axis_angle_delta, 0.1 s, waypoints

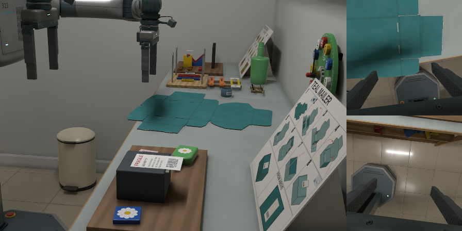R 393 -345 1092, 0 0 -100, 0 -100 0, 128. L 610 71 1004, 0 0 -100, 0 -100 0, 128. Base. Camera 917 -1447 1332, -13 95 -30, 99 15 3

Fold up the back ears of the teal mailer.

right position: 0.0 0.0 -2.9; rotation: -0.46 -0.87 0.20 0.1
left position: 0.0 0.0 -2.9; rotation: -0.47 -0.88 0.09 0.1
